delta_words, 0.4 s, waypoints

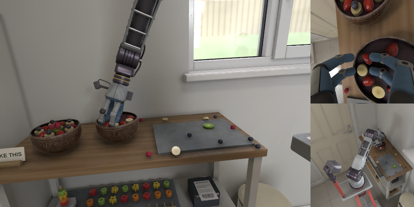R -181 246 587, -34 91 -23, -3 23 97, 31, tips 18 -24 131, 18 23 130, -18 24 130, -18 -24 130. Camera 329, -2 29 96, 100 5 0

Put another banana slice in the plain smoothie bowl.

R right 2 up 14 away 2 cw 1 open 2t500500500i500501500m500501500r500499500
